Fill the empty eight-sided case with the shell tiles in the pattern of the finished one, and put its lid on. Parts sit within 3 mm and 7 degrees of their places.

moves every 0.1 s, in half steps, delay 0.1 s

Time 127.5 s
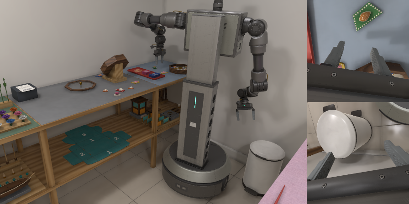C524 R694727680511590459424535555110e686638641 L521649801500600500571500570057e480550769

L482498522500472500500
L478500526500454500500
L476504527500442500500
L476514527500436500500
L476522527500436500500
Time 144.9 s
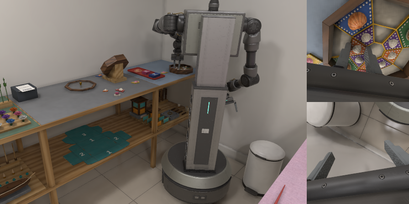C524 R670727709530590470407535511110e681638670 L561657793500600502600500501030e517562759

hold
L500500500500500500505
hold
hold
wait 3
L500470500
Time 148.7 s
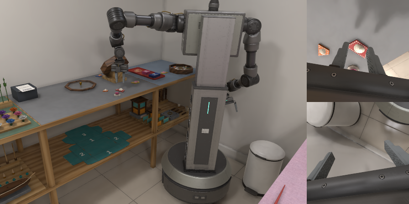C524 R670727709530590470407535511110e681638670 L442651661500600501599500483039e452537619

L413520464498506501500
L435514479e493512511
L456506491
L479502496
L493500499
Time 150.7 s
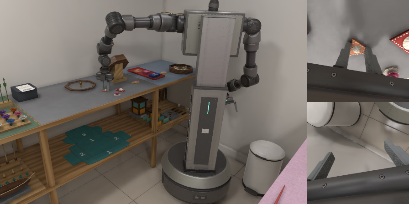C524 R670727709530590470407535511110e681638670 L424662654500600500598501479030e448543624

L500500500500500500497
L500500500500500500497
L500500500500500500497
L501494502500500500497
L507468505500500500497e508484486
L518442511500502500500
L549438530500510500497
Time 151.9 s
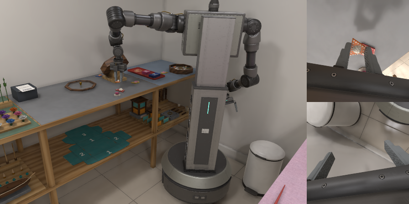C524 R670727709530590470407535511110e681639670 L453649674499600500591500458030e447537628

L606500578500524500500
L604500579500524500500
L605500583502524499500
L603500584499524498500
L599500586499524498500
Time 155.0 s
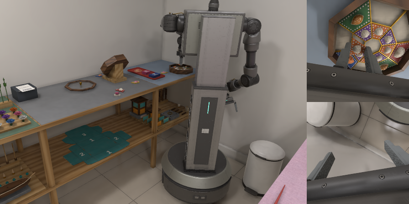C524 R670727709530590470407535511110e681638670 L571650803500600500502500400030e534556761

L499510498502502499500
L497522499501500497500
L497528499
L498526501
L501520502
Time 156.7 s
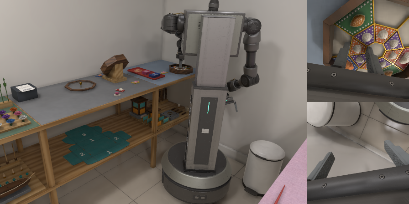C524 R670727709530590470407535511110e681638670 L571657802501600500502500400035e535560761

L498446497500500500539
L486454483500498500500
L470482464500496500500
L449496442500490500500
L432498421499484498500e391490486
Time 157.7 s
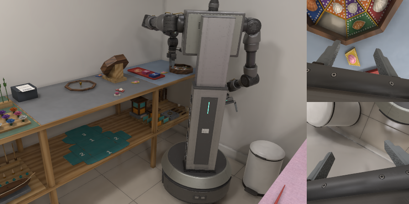C524 R670727709530590470407535511110e681638670 L543649770501600502523501403074e491554752

L413500395497480499500
L413502395497480499500
L415502399498480501500
L415500399498480501500e414498422
L415500399498480501500e417494414
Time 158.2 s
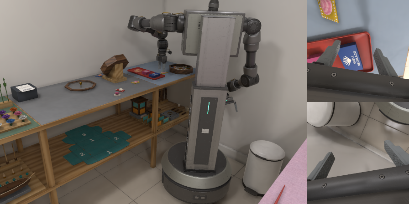C524 R670727709530590470407535511110e681638670 L518649739501600501543501410074e465555733

L415500399498480501500
L414500397498480501500
L414500397498480501500
L414502397498480501500
L415500399500480500500
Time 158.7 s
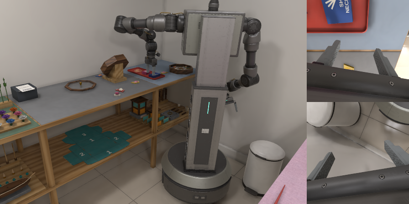C524 R670727709530590470407535511110e681638670 L497649715500600500557500418074e444554700

L416500400500480500500
L415500399500480500500
L414500397498480501500e494464310
L414498397498480501500e515466312
L416500400500480500500
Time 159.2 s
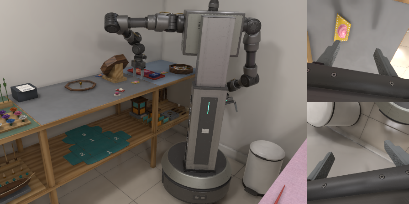C524 R670727709530590470407535511110e681638670 L475649688500600500571500430074e439545650

L415510399500480500500
L416520400500480500500e547478377
L425522412500482500500e544490404
L438520427501486502500e537496428
L455514445501490502500e525498458
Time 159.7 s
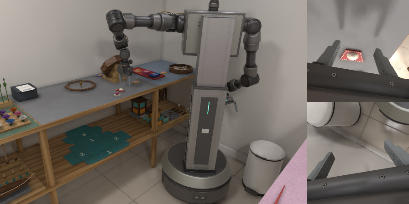C524 R670727709530590470407535511110e681638670 L453654662500600500583500444074e451540619

L470508464498494501500e516496472
L484502484498496501500e508498486
Le500498500
L500500500
hold
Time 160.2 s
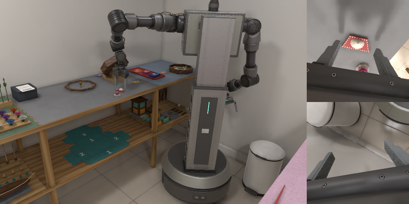C524 R670727709530590470407535511110e681638670 L450655658500600500584500446074e453540616

L500502500
L500514500
L498528501
L498532501
L498528501500500500497
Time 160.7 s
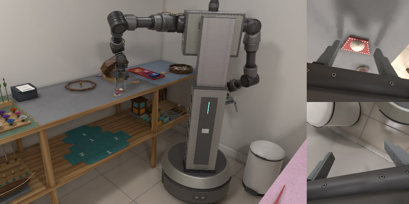C524 R670727709530590470407535511110e681639670 L450660658500600500584500446074e452543618

L499518498
L502508499500500500497
hold
L500500500500500500497
hold
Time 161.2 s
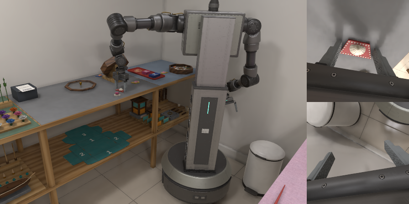C524 R670727709530590470407535511110e681638670 L450662658500600500584500446066e451545619

L500500500500500500497
hold
L500500500500500500497
L500500500500500500497
L500500500500500500497
L500500500500500500497
L501494502
L506468503e507482489
L518442508500494500497
L544434533500474500500
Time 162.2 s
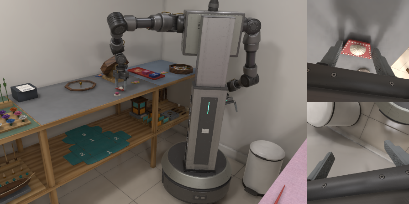C524 R670727709530590470407535511110e681638670 L451656659500600500585500447065e452541617

L568442563500450500500
L578464589500434500500
L577484603500428500500
L573494608500426500500e446534643
L572496611500426500500e457542660
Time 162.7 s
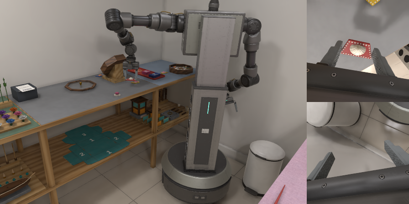C524 R670727709530590470407535511110e681638670 L470647682500600500600500501065e442542641

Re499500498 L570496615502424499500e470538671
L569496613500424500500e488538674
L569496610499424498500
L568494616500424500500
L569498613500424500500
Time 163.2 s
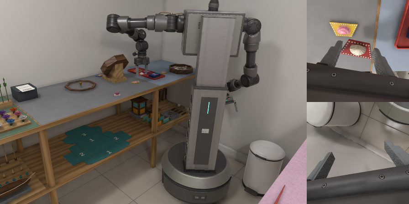C524 R670727709530590470407535511110e681638670 L488646712500600500577500564065e440551686

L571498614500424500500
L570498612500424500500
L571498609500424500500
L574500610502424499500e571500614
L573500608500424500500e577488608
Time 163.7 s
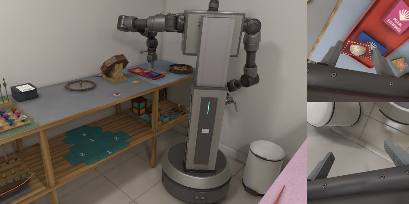C524 R670727709530590470407535511110e681638670 L507646742500600500517500598065e456553722

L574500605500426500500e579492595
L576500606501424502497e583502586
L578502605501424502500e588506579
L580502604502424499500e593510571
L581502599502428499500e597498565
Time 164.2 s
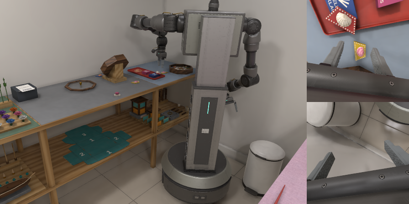C524 R670727709530590470407535511110e681638670 L528646771500600500450500586059e479554745

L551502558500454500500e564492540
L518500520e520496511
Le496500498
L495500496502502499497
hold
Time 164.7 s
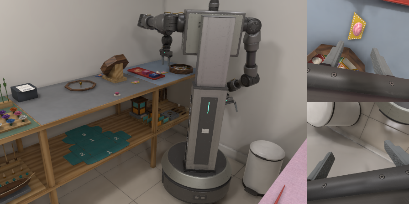C524 R670727708530590470407535511110e682638670 L534646778500600500433500575059e487553750

hold
L487500477500514500518
L467502450500528500500
L449504426500546500500
L442504413500560500500
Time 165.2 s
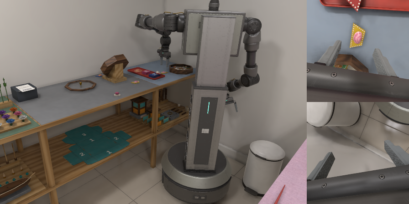C524 R670727709530590470407535511110e682638670 L528647769500600500449500586074e479553745

L445504416500560500500
L455502429500550500500
L466500448500536500500
L478500464500526500500e476494477
L488500484
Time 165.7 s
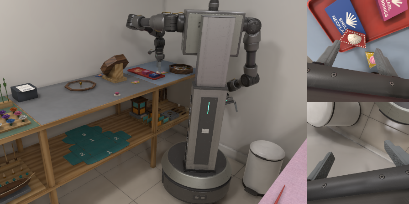C524 R670727709530590470407535511110e682638670 L517648752500600501490499599074e466552734

L497500495498504501500
hold
hold
L499518498
L498536497498500501500
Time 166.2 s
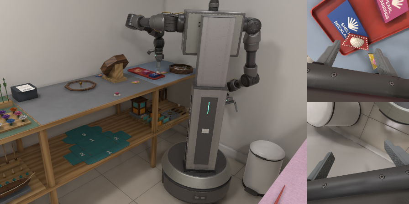C524 R670727709530590470407535511110e681638670 L517649751500600500491500600074e466553734

L498540497
L500532500500500500495
L502520499
L502510499500498500495
L500502500500500500495
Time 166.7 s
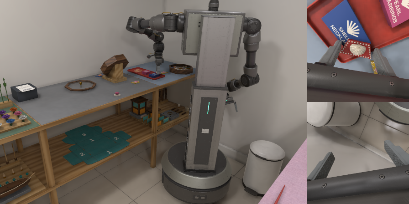C524 R670727709530590470407535511110e681638670 L517656751499600499490501600069e467557734

hold
L500500500500500500495
hold
L500500500500500500495
L500500500500500500504
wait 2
L513474515500492500500
L531454535500480500500
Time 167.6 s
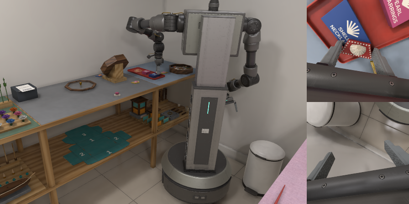C524 R670727709530590470407535511110e681638670 L518655752500600499488501599066e468557735

L560462565500458500500
L583482589500436500500e587492568
L595494603501426502500e602498571
L597498606503424501500
L594502601502424499500
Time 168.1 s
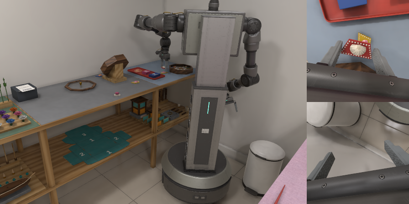C524 R670727709530590470407535511110e682638670 L536649772499600499443500582066e490555751

L591500600502424499500
L593502604503424501500
L591506600501426502500e643506534
L584508591501432502500e643502520
Re501498502 L570506580503442501500e638504509
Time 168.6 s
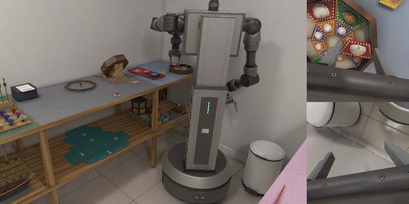C524 R670727709530590470407535511110e681638670 L563650801500600499402500521066e525558761

L549504557503458501500e611504497
L530502541503472501500e585506491
L512502521502486499500
L505500509502496499500
hold
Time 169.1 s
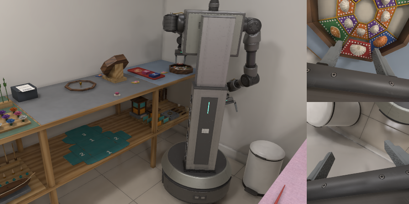C524 R670727709530590470407535511110e681638670 L571651811500600500400500498066e544559760

hold
L498514501499502498500
L499526503
L499530503499500498500
L499522503
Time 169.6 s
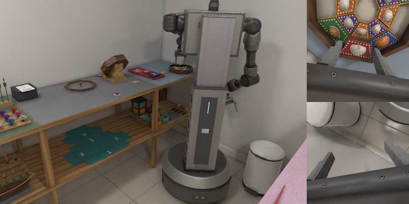C524 R670727709530590470407535511110e681638670 L570654811501600499400501499066e547563759

L500514500
hold
L500502500
hold
L500500500
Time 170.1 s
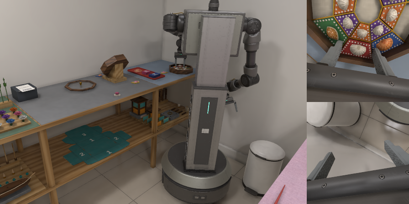C524 R670727709530590470407535511110e681638670 L570657811501600499400501498066e548564759

hold
L500500500500500500510
L500500500500500500505
hold
hold
hold
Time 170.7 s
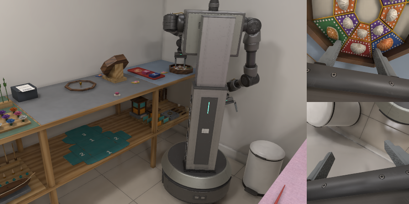C524 R670727709530590470407535511110e681638670 L571657811501600499400501498071e549564759

hold
L498472501
L496450500500500500504
L477456499
L454482492
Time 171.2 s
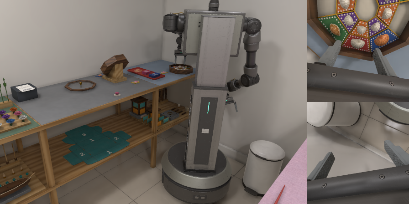C524 R670727709530590470407535511110e681638670 L567649811501600500400501498074e542559760

L424496476
L404500460e359486495
L392500439e346486484
L391498421e348490471
L399498410e357494459
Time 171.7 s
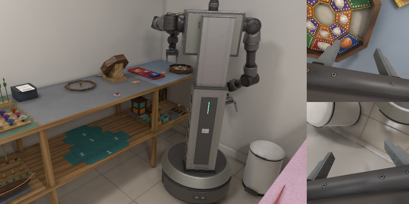C524 R670727709530590470407535511110e682638670 L541649796501600500400501498074e507556758

L405500405e367496449
L409502400e380498442
L411500396498496501500e386498433
L414500393498486501500e394498427
L416500392498476501500e399496419
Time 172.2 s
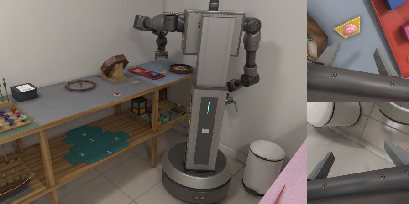C524 R670727709530590470407535511110e682638670 L517649769501600500400501491074e474555741

L420500391500470500500
L422500390498470501500
L422500388498470501500
L424500387498470501500
L426502386500470500500
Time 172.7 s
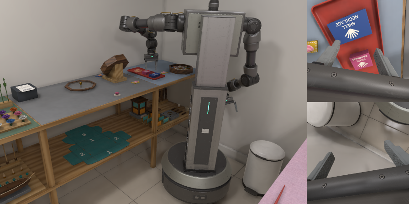C524 R670727709530590470407535511110e682638670 L498649742500600500406500466074e451554714

L427502387500470500500
L429510386498470501500
L432518389498472501500
L439522401500474500500
L450522416500478500500
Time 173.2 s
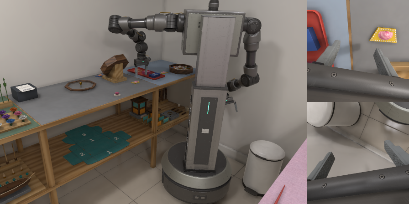C524 R670727709530590470407535511110e682638670 L480652713500600500418500442074e439551681

L464516437500484500500
L475506459500490500500
L486502480
L496500493
hold
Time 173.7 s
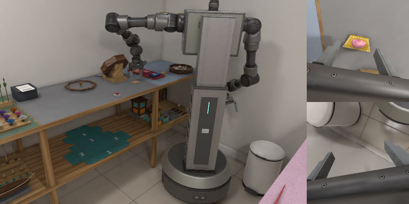C524 R670727709530590470407535511110e682638670 L474655703500600500423500436074e438548670

hold
L501516502500498500500
L500532500500496500500
L497534499
L497526499500500500495
L500518500
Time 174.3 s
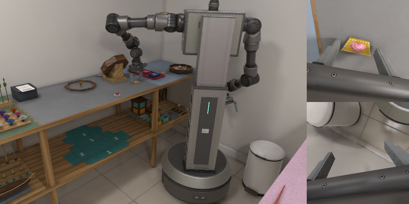C524 R670727709530590470407535511110e682638670 L474661703500600500424500435074e438550673

L502510499500500500495
L500502500500500500495
L500500500
L500500500500500500495
hold
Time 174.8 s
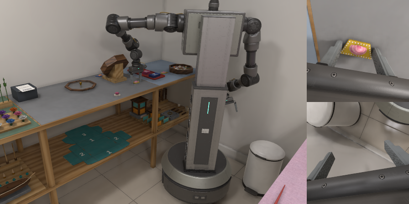C524 R670727709530590470407535511110e682638670 L474662703500600500424500435066e438550674

L500500500500500500495
L500500500500500500504
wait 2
L507468505
L520438514500506500500
L548434537500524500500
L578452561500544500500
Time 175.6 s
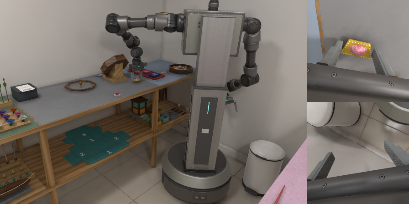C524 R670727709530590470407535511110e682638670 L477654705500600500422500437065e438549675

L600474579498556501500e528532647
L606492585498560501500e548528670
L606498585500560500500e566522665
L608500581500562500500e581520654
L608498581500562500500e592514641
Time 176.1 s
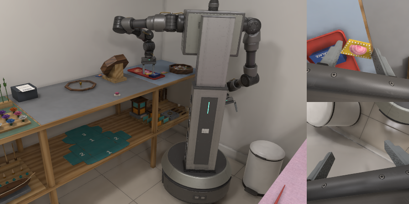C524 R670727709530590470407535511110e682638670 L506649729500600500400500491065e452556716

L609500583500560500500e600498632
L609500583500560500500e606490617
L607500584500562500500e607490600
L606500582502560499500
L605498580502560499500
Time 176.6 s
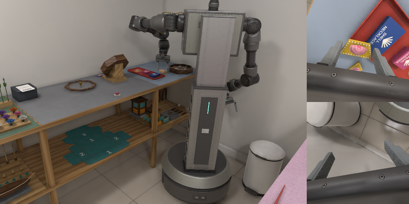C524 R670727709530590470407535511110e682638670 L532650749499600499409500541065e480555745

L606498582500560500500
L607500584500562500500
L607500584502562499500e615488545
L606500582502560499500
L606500582502560499500
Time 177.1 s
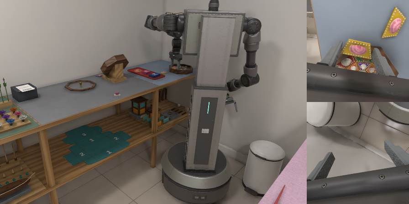C524 R670727709530590470407535511110e681638670 L563650773500600500450500586065e511554759

L605504580502560499500
L594506573500554500500
L578506561502546499500
L555504545502534499500
L536504530502522499500
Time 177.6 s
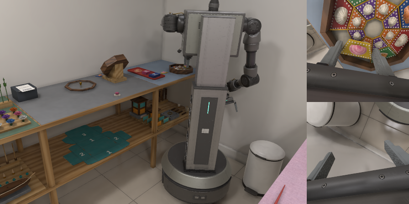C524 R670727709530590470407535511110e681638670 L586651791500600500493500600065e541554761

L516502516502512499500
hold
hold
hold
L500500500
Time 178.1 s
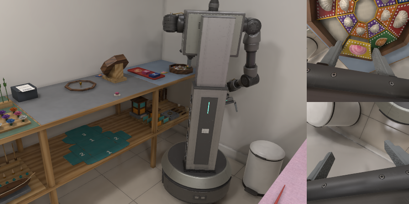C524 R670727709530590470407535511110e681638670 L588651793500600500499500600065e544554761

hold
L502508499499500503500
L501520497500498504500
L503526498502498503500
L504524500
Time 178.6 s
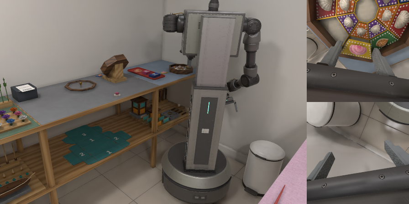C524 R670727709530590470407535511110e681638670 L589654793498600501498499600065e547557760

L502518499
L500510500
hold
hold
hold
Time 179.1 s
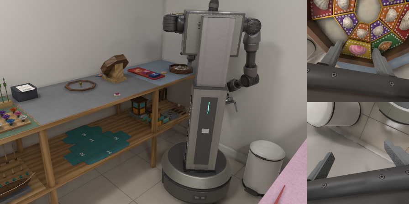C524 R670727709530590470407535511110e681638670 L589657793498600501498499600065e548558760

L500500500500500500510
L500500500500500500505
hold
hold
hold
hold
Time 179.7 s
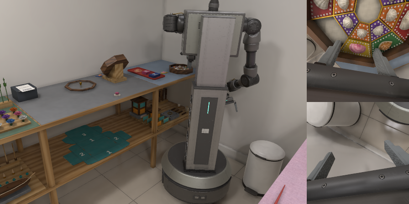C524 R670727709530590470407535511110e681638670 L589657793498600501498499600070e548558760

L500472500e495476503
L496448498500500500495e485454506
L481456490
L458484478500498500495
L429498464500494500495
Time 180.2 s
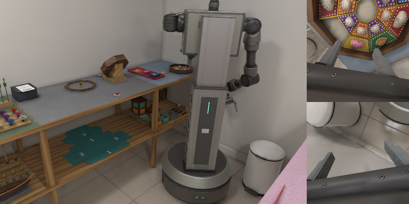C524 R670727708530590470407535511110e682638670 L587650791498600501497499600065e541552761

L407500454500492500500
L393500441499492498500
L389498434499494498495
L386500429498492501500e382490478
L388500428498492501495
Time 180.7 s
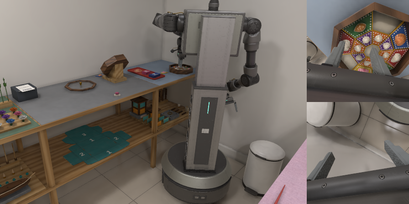C524 R670727709530590470407535511110e682638670 L561649777499600502491498600055e508550759

L390500424497492499500
L389500422498492501495
L392500419498492501500
L394500415500492500496e394496434
L398500413500492500500e396494426
